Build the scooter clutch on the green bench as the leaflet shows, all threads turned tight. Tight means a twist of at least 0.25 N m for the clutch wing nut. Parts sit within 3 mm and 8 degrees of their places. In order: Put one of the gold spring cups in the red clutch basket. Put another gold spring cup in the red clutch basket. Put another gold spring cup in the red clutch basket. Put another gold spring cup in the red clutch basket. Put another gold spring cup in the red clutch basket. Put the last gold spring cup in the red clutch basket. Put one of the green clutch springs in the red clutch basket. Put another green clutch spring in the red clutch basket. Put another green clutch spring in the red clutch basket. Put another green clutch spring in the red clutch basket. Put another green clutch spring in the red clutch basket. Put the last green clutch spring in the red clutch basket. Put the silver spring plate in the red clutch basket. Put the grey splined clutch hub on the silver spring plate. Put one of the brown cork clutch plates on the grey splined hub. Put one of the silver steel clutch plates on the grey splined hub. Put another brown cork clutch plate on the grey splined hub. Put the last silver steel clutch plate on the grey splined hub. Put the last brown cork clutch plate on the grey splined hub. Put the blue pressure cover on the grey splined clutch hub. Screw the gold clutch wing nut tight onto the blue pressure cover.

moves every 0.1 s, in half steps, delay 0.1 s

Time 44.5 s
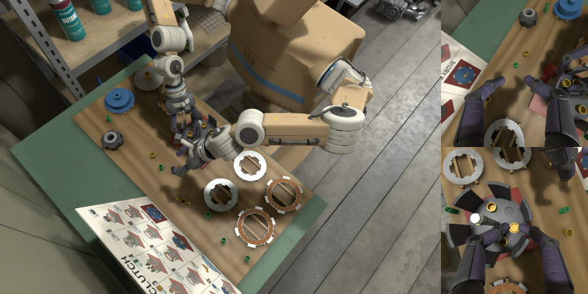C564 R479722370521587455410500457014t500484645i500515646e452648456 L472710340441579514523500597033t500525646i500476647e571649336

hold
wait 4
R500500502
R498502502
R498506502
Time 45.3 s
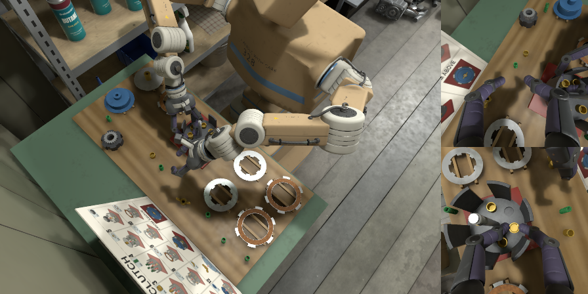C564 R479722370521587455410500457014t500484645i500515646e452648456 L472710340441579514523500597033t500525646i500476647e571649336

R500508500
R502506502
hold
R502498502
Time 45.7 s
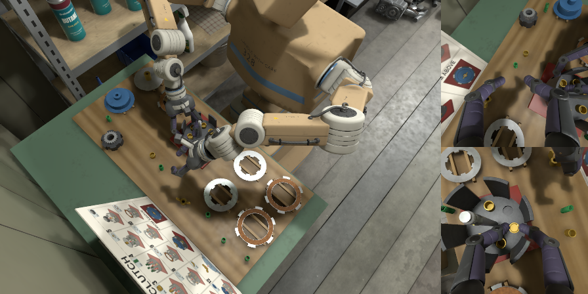C564 R478724370521587455410500457014t500484645i500515646e451649456 L472710340441579514523500597033t500525646i500476647e571649336

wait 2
Rt500504499i500494498
Rt500501500i500499500
Rt500498500i500502500
Rt500498500i500502500
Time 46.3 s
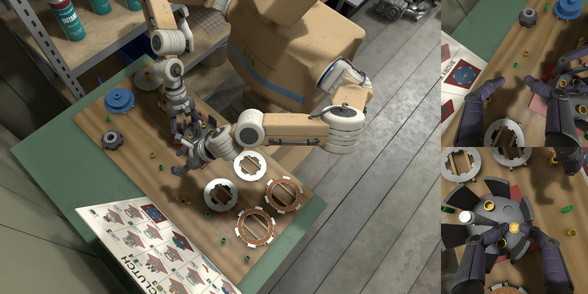C564 R479724370521587455410500457015t500484646i500516646e451650456 L472710340441579514523500597033t500525646i500476647e571649336

hold
hold
hold
Rt500499500
R500488502
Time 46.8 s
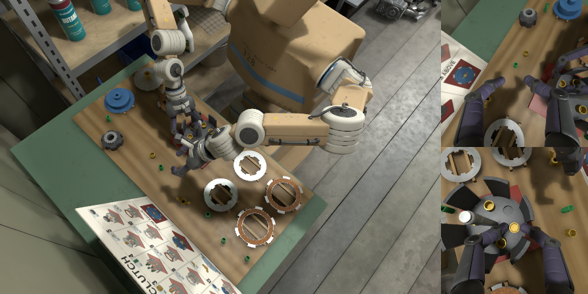C564 R479724370521587455410500457018t500482646i500517646e451650456 L472710340441579514523500597033t500525646i500476647e571649336

R500468504
R498450504i500501500 L494500508
R498436506 L476508520
R496428512t500499500i500502500 L456520532
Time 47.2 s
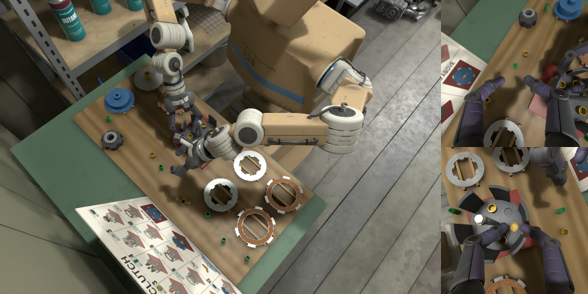C564 R478717370521586455410500457020t500481646i500517646e452647457 L471710341441579514523500597033t500525646i500476647e570649336

R492418520 L436530544
R498426534506504502500t500495500i500505500 L428538550
R510454556514510506500 L428546550
R522488572522514508500 L438546544
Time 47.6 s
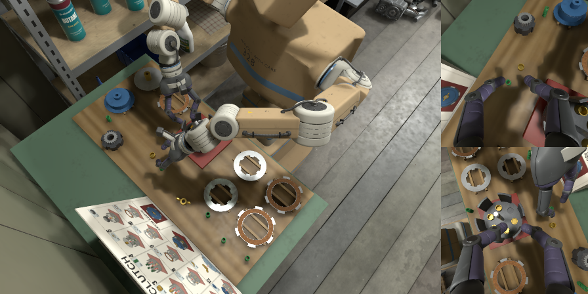C564 R477702376519588456409500459026t500478646i500521646e455639463 L457718350441580514524500597033t500525646i500476647e557653342

R526520574526516510500 L454538534
R526536566526514510500 L472528520
R518534550522512508500 L490514508
R510524532514508504500
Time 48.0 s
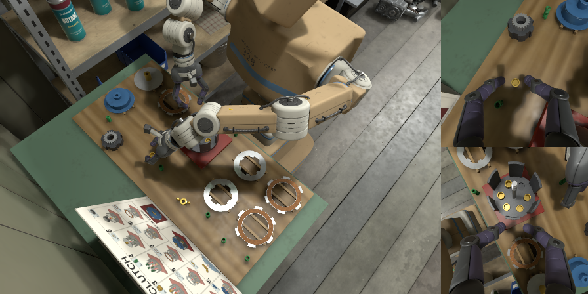C564 R482707391509595470405500469030t500476646i500523646e459634466 L448726356441580514523500597033t500525646i500476647e547661349

R506512516508504502500 L502496502
R504504506
hold
L502498500
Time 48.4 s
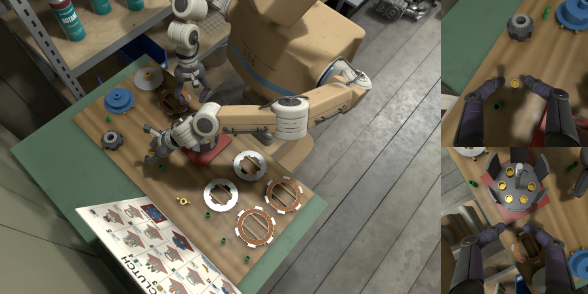C564 R482709394507597475404500472030t500476646i500523646e460633465 L448726356441579514523500597033t500525646i500476647e546661350

hold
hold
L506512502t500498500i500504499
L508528500t500494498i500509497
L506534500t500498499i500504499
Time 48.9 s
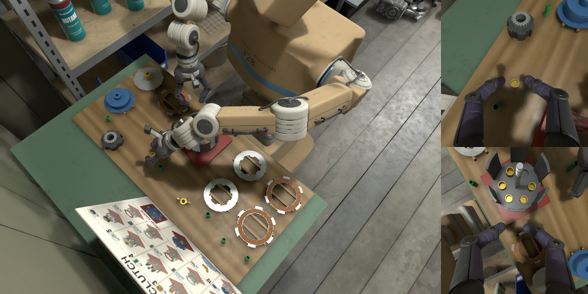C564 R482709394507597475404500472030t500476646i500523646e460633465 L448728356441579514523500597030t500524646i500477646e546662349

L504532502t500495499i500507499
L504520502t500501501i500496501
Li500496501
hold
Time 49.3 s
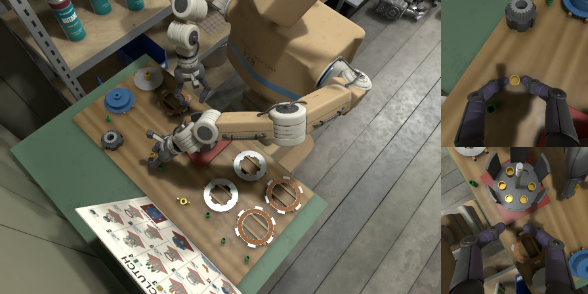C564 R482709394507597475404500472030t500476646i500523646e460633465 L448734356441579514523500597023t500521645i500481646e546665348

L502496500t500496501i500503501
Lt500496500
Lt500495500
Lt500494500i500505500
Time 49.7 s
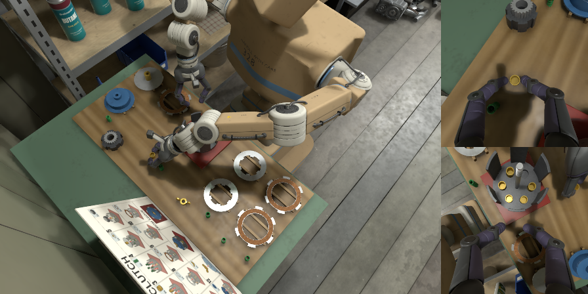C564 R482709394507597475404500472030t500476646i500523646e460633465 L448734356441579514523500597020t500518646i500482647e546665348

Li500506500
Lt500499499i500502499
Lt500497498i500507497
Lt500493497i500512495
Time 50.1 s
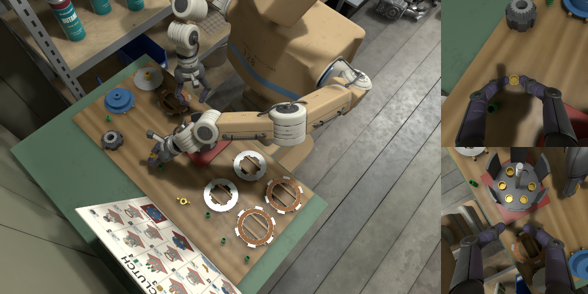C564 R482709394507597475404500472030t500476646i500523646e460633465 L448734356441579514523500597016t500516646i500483647e546665348

L502494502t500492497
L506474502t500492497
L510448500
L514422500
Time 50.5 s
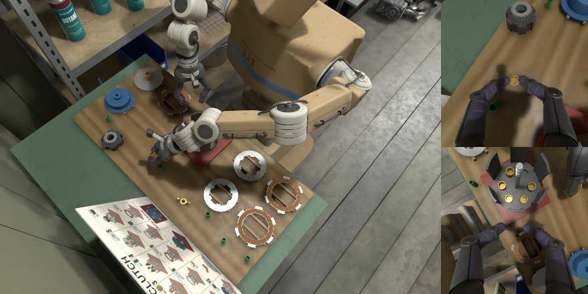C564 R482709394507597475404500472030t500476646i500523646e460633465 L449731356441579514523500597014t500515646i500485646e546664348

L520404502
L538406502500504500500
L558416504500506500500
L578436504500508500500
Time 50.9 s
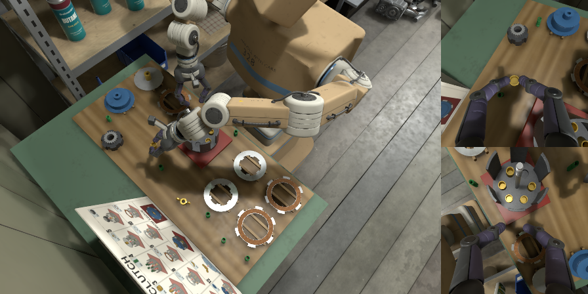C564 R482709394507597475404500472030t500476646i500523646e460633465 L454712356440579515525500597014t500515646i500485646e552653348

L590454506500512500500
L598466506502514498500
L600472508502514498500
L598488512500512498500
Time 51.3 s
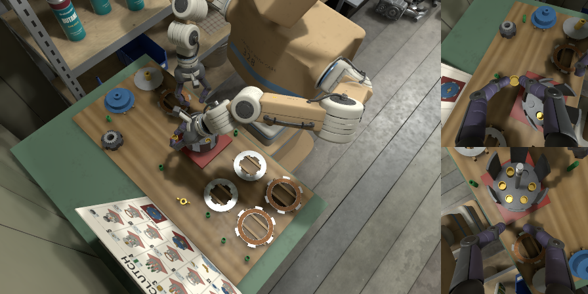C564 R482709394507597475404500472030t500476646i500523646e460633465 L473703357442579520532500595014t500515646i500485646e569645340

L584508516500510498500
L552538520500508498500
L520560522
L500564518
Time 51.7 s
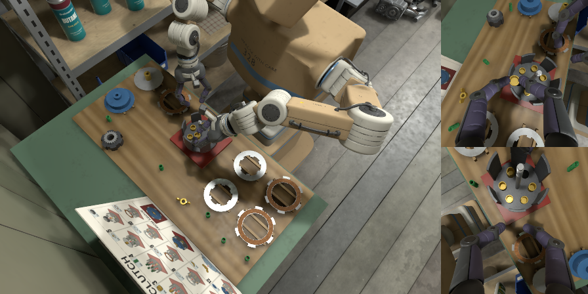C564 R482709394507597475404500472030t500476646i500523646e460633465 L487707361443579523538501593014t500515646i500485646e582644334

L498558512
L500550506
L500542504
L500524504
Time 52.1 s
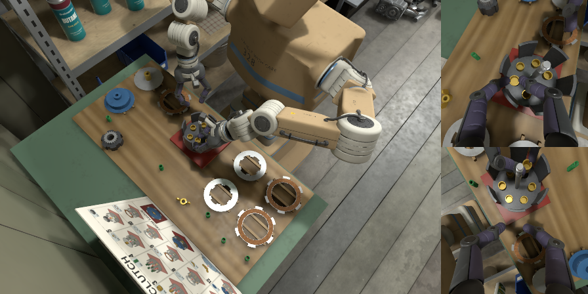C564 R482709394507597475404500472030t500476646i500523646e460633465 L487720362444579523538500592014t500515646i500485646e579650331

L500508502
hold
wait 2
L502498502
L502500504
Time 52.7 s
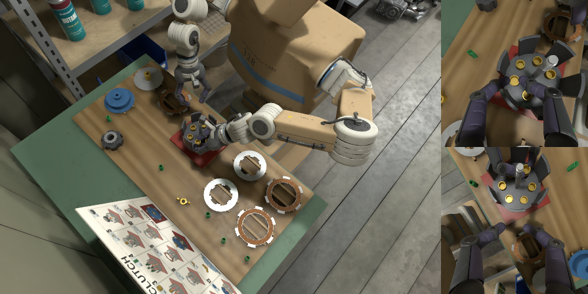C564 R482709394507597475404500472030t500476646i500523646e460633465 L487722363444579523538500592014t500515646i500485646e578652330

L502504504
L500508502
L500508502
L500504502
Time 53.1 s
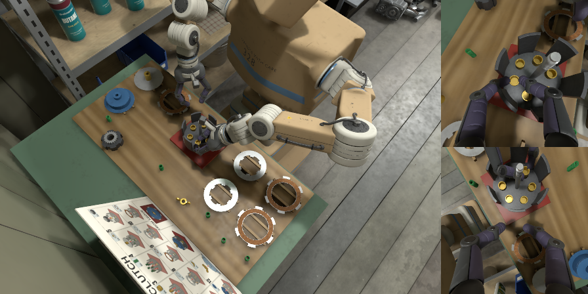C564 R482709394507597475404500472030t500476646i500523646e460633465 L487724363444579523538500592014t500515646i500485646e578653330

L502500502
hold
hold
R524492494496500498500 Lt500494498i500509497
R552486484492500498500e518494486 Lt500498499i500503499
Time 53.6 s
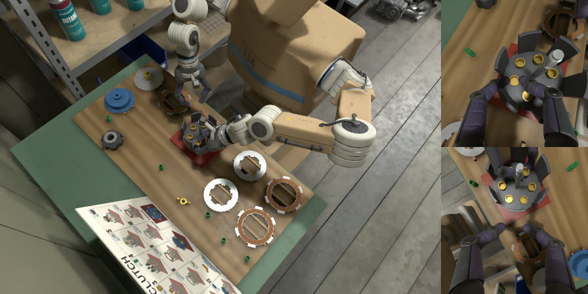C564 R482709394507597475404500472030t500476646i500523646e460633465 L487725363444579523538500592014t500515646i500485646e578653330

R576484474488500498500e528490478 Lt500501500i500499500
R592484468486500496500 L502492502t500503500i500497500
R600494464484500494500 L502472500
R596514464482500494500 L504448500t500502500i500498500
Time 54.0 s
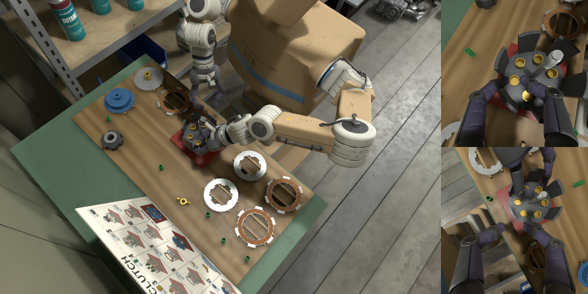C564 R497707388509594468404500472030t500476646i500523646e465632460 L487724363444579523538500592018t500517646i500483647e578653330

R582540464480498494500 L504428496e518464514
R568562468480498494500 L506418490t500505500i500495500e522460518
R542564478484500494500 L512418470500494500500t500505500
R522552486490500496500 L520424446500486498500
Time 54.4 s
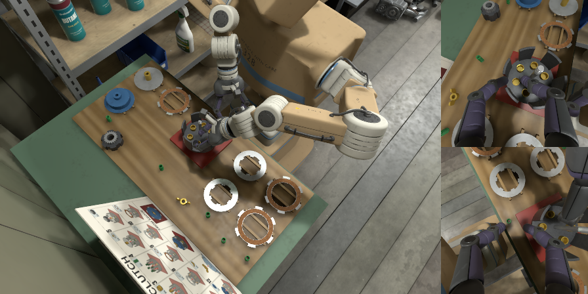C564 R515715380513589456404500471030t500476646i500523646e471636450 L488711361443579523538500592023t500520646i500481647e582646333

R510530494494500498500 L532454424500478496500
R504512500 L540488408498470496500i500499500
R500502502 L544508402498466496500
L546512400498466496500
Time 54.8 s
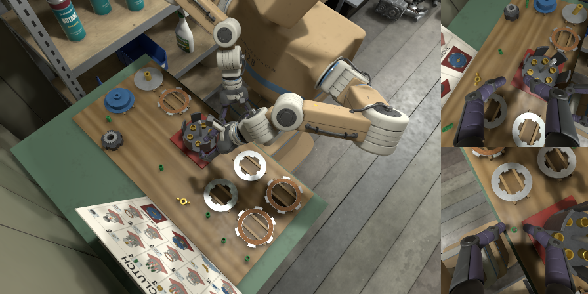C564 R518722377514587452404500471030t500476646i500523646e471640445 L494701346442580515524500597030t500524646i500477647e591643332

L544512404498466494500
L546512402498464494500
L546514404498464494500e522506494
L546514402500464494500e518506496
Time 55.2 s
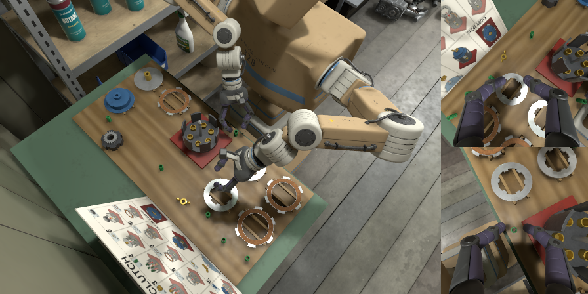C564 R518723377514587452404500471030t500476646i500523646e470640445 L503705324443582500499500600030t500524646i500477647e599646330

L542512402500466496500e510506496
L544514400500464496500e504510494
R500496502 L542520406498464494500
L542530408500464494500
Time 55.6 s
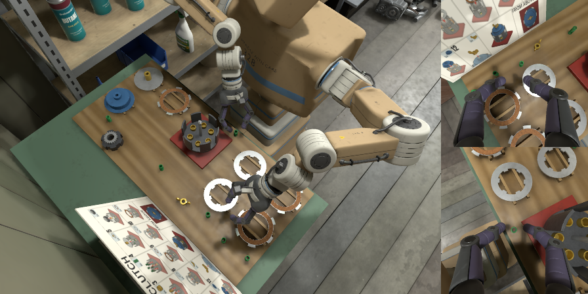C564 R518722377514587452404500471030t500476646i500523646e470640445 L513708302447584486473499596031t500524646i500477647e603647329

L540538408500464496500
L538546414500464496500
L530544432500470496500
L522536452500478498500
